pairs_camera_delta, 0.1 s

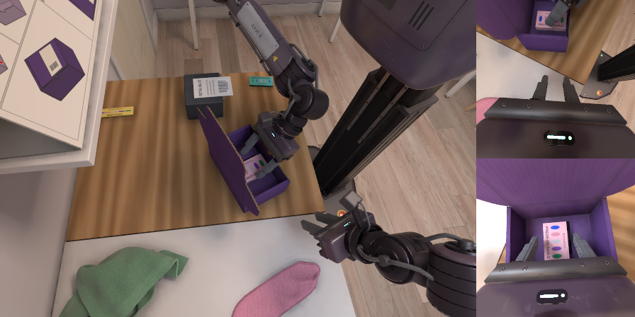R 40 9 682, -54 62 56, -49 -78 39, 70. L 168 140 581, -38 -3 92, 85 -39 34, 30. Base. Camera 668, 4 -46 -88

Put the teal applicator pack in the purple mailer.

R: position x=+2 y=-18 z=-23 rotation rx=+0.0 ry=-0.1 rz=+0.1 | base forward=+0 left=+0 turn_left=+0.0
